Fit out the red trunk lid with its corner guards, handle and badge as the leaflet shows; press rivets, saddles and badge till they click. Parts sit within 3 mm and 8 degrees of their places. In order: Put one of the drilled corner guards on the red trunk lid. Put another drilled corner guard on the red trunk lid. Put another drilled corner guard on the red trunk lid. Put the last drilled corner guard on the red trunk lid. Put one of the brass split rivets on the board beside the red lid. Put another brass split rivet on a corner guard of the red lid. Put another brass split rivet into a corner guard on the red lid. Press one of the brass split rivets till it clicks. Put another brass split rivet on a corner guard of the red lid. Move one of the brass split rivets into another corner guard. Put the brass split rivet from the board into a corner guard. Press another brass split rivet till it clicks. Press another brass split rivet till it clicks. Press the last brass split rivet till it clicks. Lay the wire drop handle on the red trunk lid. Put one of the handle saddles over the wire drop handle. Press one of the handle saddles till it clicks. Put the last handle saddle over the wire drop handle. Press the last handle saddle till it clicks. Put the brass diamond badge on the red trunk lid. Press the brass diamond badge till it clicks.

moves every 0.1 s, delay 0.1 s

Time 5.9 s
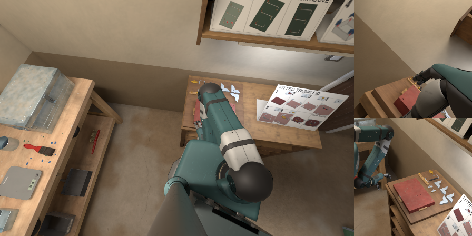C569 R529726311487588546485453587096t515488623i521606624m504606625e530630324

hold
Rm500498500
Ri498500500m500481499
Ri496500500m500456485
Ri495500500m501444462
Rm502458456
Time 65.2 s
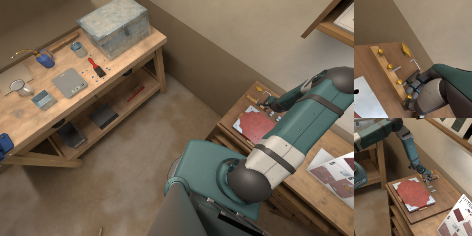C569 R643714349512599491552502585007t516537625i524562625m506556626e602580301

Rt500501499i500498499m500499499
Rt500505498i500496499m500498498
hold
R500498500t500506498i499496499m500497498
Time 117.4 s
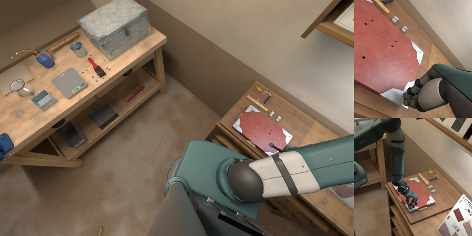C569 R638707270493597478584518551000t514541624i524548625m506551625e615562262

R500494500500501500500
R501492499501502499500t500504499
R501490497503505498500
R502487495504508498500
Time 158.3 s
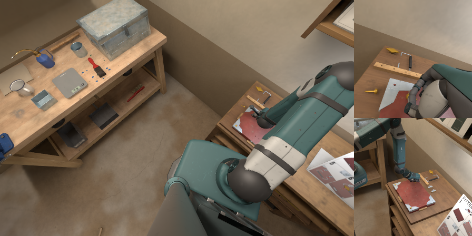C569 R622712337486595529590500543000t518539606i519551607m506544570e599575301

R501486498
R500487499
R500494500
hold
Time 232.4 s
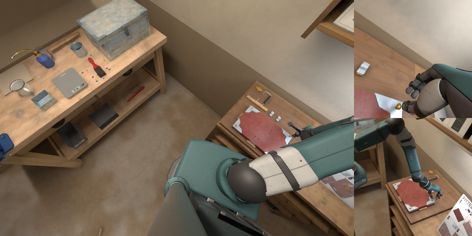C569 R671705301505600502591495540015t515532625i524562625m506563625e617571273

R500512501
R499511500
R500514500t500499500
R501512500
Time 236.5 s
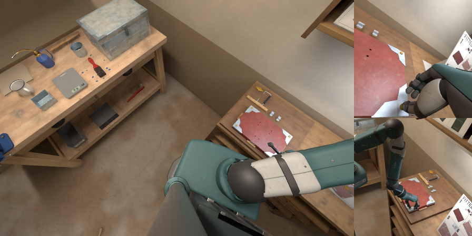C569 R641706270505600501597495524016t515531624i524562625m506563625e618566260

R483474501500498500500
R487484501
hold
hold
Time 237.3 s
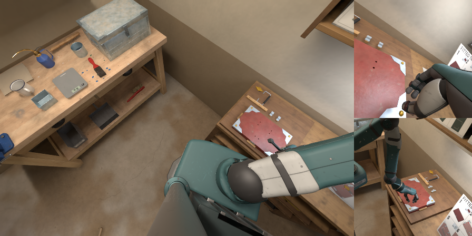C569 R639698282507600503593492535016t515532624i524562625m506563625e612560267

R515498570502485495500
R513499570503486496500
R512501572503486496500
R512503574503487495500
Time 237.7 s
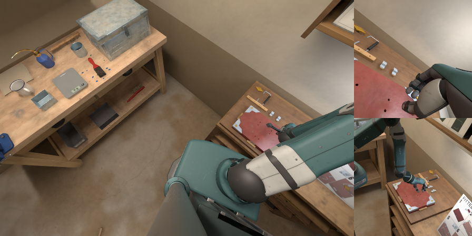C569 R646698311513599508583485554016t515532624i524562625m506563625e607563281

R511503575504488495500
R511503575504489496500
R511504574504490496500
R511505571504492496500
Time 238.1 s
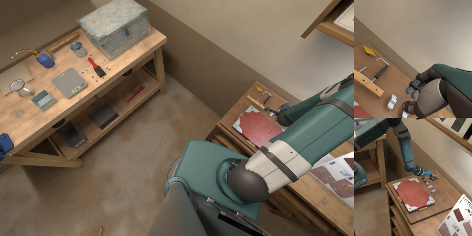C569 R651699338516598514573479565016t515532624i524562625m506563625e604568291

R511507567504493496500
R510509560504494497500
R510512553504495497500
R509514547504496497500
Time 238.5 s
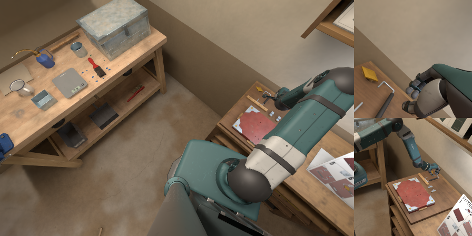C569 R656702365519596520565472571016t515532624i524562625m506563625e602580301

R509514540503497497500
R506511527502498498500
R503508514501499499500
R501504505
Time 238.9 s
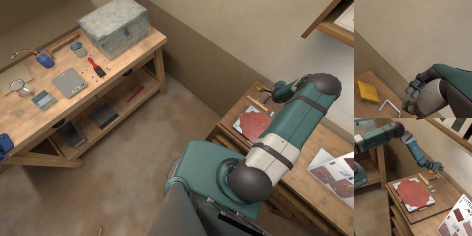C569 R659707379521595524561468572016t515532624i524562625m506563625e602592306

R500501502
hold
hold
R500512499
R500523499
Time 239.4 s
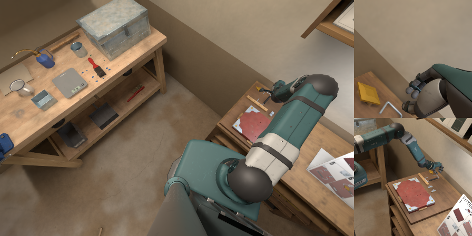C569 R659708381521595525561467572016t515532624i524562625m506563625e602596307

R502521500
R504512499
R507505497501501500500
R510502495501502500500
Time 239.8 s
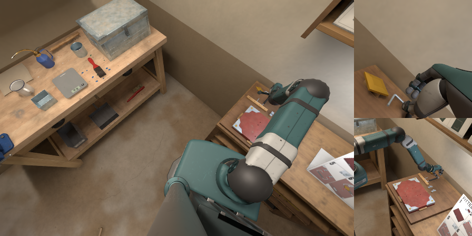C569 R660716380521595524561468572016t515532624i524562625m506563625e603602307

R512500492500502500500
R514500488500503500500
R515500486500503500500
R516500484500504500500
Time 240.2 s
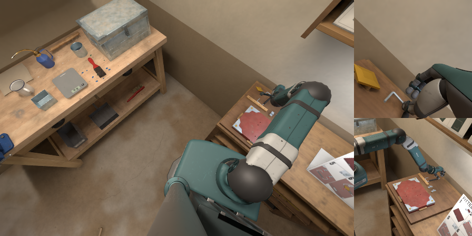C569 R665716377522594524564467570015t515532624i524562625m506563625e605602306

R516500481500504500500
R516500479500504500500
R516500477500504500500
R515500477500504500500t500499500
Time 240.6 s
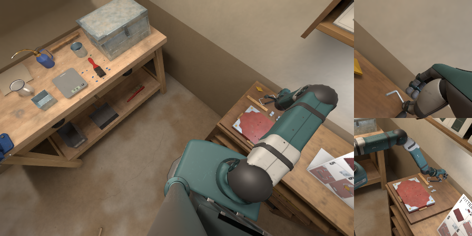C569 R672716368523594523568467565015t515532624i524562625m506563625e609601301

R514500476500504500500
R514500476500504500500
R514500476500504500500
R512499478500504500500
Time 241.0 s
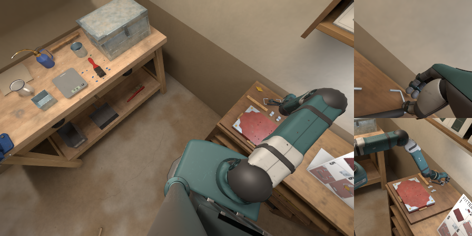C569 R678716358525594521572467561016t515531624i524562625m506563625e613600297

R506493488499502501500
R497487499498500502500
R486483503495498506500
R476482503491497510500
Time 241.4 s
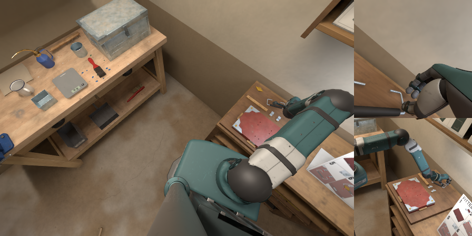C569 R680713355524595520574469560016t515531624i524562625m506563625e613596296

R471482502490496512500
R472484502490497512500
R482490502493498508500
R493496501
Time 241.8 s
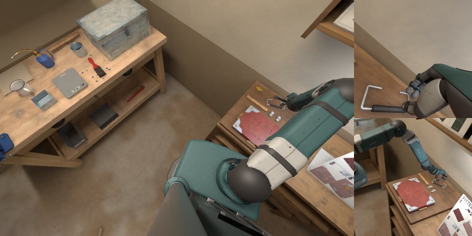C569 R668706355509599508574489566016t515531624i524562625m506563625e608584297

hold
hold
hold
hold
R499500500
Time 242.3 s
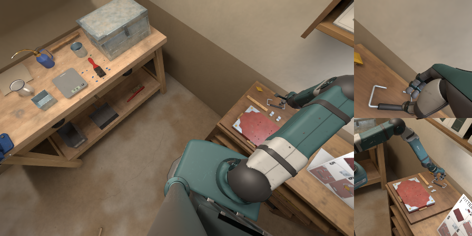C569 R666705355506600505574492567016t515531624i524562625m506563625e608582297

R499500501
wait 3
Rt500499500i500502500m500499500
Rt500490502i500512502m499493496
Rt500475502i497525503m499482477
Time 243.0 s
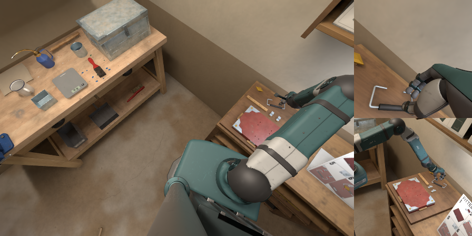C569 R666705355505600505574492567017t515530624i524563625m506562625e607582297

Rt500467500i494534500m500482461
Rt500467497i492530496m501489460
Ri495519496m501498472
Ri497509498
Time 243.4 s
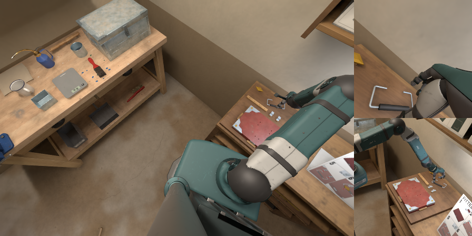C569 R666705355506600505574492567061t515495625i517599626m506543583e607582297

Rt500495499i499504499
hold
R500501500498497499500t500511501i499489501
R500502500495493496500t500514501
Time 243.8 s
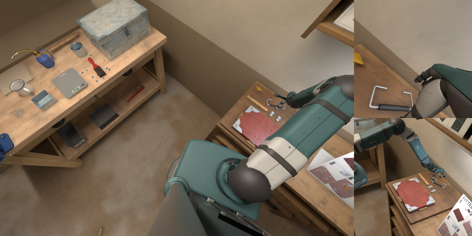C569 R666705355506600505574493567071t515488623i516605624m506543575e607582297

R500503500494490494500i500487500
R499504500493489493500t500508500i500488490
R499504500493489493500t500504499i500487485
R499504500493489493500t500501497i501489484
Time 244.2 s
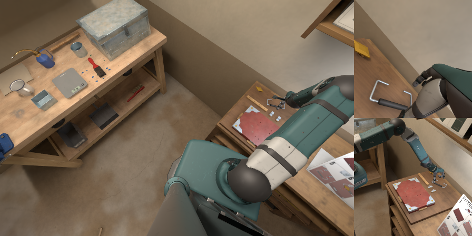C569 R666707355513599498564493577048t515503626i515588623m506543575e607583297

R499504500493489494500t501505494i502490491
R499504500493489494500t501510486i502490496
R499504499493489493500t501511484i501490499
R500504499494489493500t500510487i500495500
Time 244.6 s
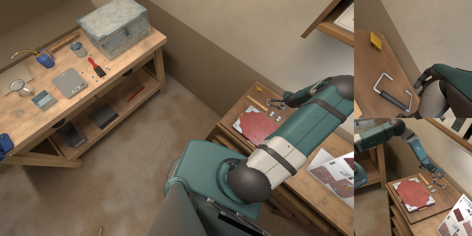C569 R666708354523597491550496587034t516509619i517573608m506543575e607584298

R500504500494490494500t500509494i500496500
R499505500495491495500t501510498
R499506500496493496500t500504499
R500507499497495497500t500502500m500501500
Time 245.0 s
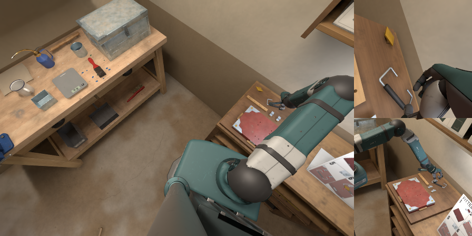C569 R667710354534593487536500593018t516522607i517567608m506543575e607586299

R500507499498496498500t500502500
R500508500499498499500t501503500
R500509500t500501499i500498499m500500499
R500509500t501502500i500500501m500500499
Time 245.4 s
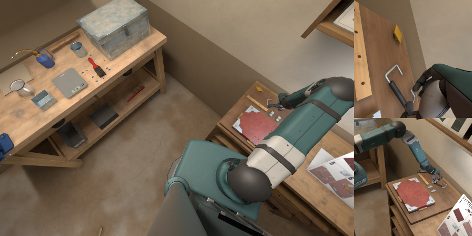C569 R667713354538592486530502595015t517525607i517567608m506544575e607589300

R500507500i500501500m500499500
R500503500i500501500m500500501
R500501500
hold
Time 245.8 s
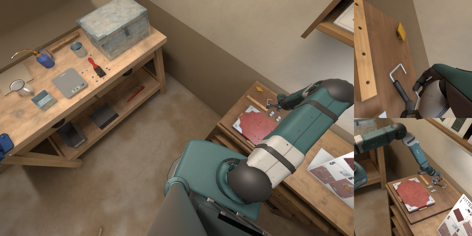C569 R667716354538592486530502595013t518527607i517567608m506543574e608591300

hold
R500506500
R500512500
R500514500
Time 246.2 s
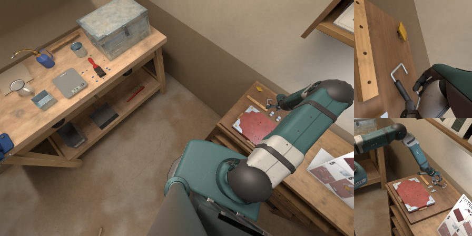C569 R667719354537592486530502595013t518528607i517567607m506543575e608593301

R500510500t500505500i500495500
R500506500
hold
Ri501495500
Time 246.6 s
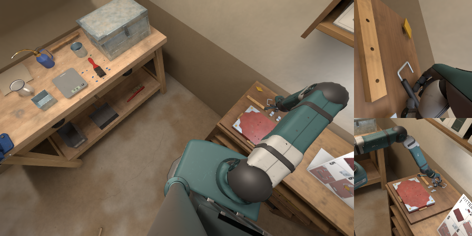C569 R667721354538592486530502595006t518532607i518563607m506543575e609596301

hold
Rt500501500i501495501
Rt500502500i500496501
Rt500503500i500495501
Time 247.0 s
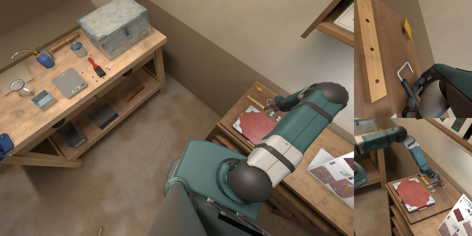C569 R667721354538592486530502595002t518534607i519558608m506543575e609596301

Rt500499499i500499499
Rt500501498i500498498m500500499
Rt501503497i501496497m500500497
Rt501505498
R500498500t501503499m500500497
